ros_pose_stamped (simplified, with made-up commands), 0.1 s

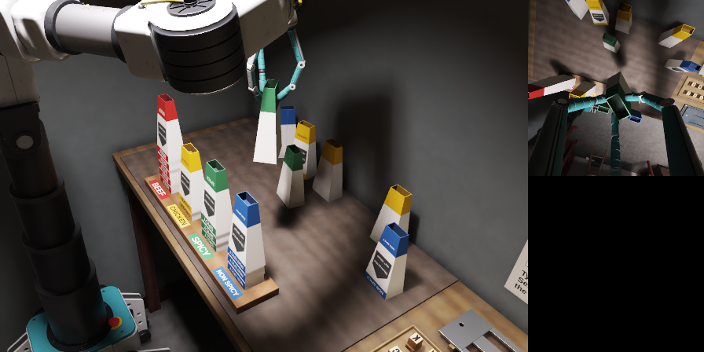R 457 -319 1213, -4 4 -100, -23 -97 -3, 34, tips 0 -23 199, 22 13 200, -19 9 199. Base. Camera -37 -1039 1616, 46 67 -58, 84 -55 3
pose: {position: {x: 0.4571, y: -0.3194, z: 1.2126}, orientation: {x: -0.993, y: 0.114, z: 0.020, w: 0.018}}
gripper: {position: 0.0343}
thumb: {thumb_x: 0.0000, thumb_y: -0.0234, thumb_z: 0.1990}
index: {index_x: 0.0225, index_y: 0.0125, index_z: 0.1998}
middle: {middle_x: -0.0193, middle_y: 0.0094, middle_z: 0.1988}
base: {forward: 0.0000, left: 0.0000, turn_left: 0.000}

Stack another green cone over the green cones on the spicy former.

pose: {position: {x: 0.4134, y: -0.3101, z: 1.2438}, orientation: {x: -0.995, y: -0.095, z: 0.025, w: 0.012}}
gripper: {position: 0.0192}
thumb: {thumb_x: 0.0000, thumb_y: -0.0210, thumb_z: 0.1983}
index: {index_x: 0.0149, index_y: 0.0087, index_z: 0.1978}
middle: {middle_x: -0.0152, middle_y: 0.0101, middle_z: 0.1979}
base: {forward: 0.0000, left: 0.0001, turn_left: 0.000}
